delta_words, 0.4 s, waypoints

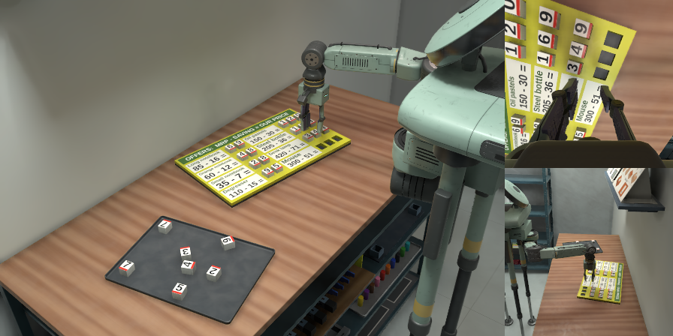R 160 927 1566, 0 100 1, 82 1 -57, 40. Base. Camera 1025, -2 57 82, 100 4 0

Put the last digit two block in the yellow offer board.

R left 72 near 137 tipnear 1 ccw 24 B500500500
